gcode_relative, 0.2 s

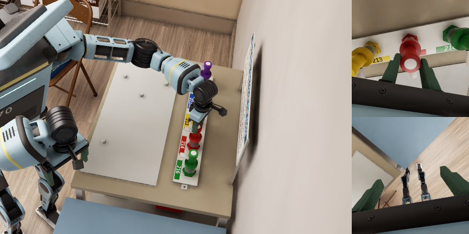R 495 -62 427, 0 0 -100, 0 -100 0, 110. L 527 539 148, 1 0 -100, 18 -98 0, 37. Base. Camera 1117 -453 1534, -38 53 -76, 73 68 11

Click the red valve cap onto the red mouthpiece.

T2 G91 G1 X0.1 Y-0.1 Z-1.4 A0.0 B0.0 C0.0 S25.6
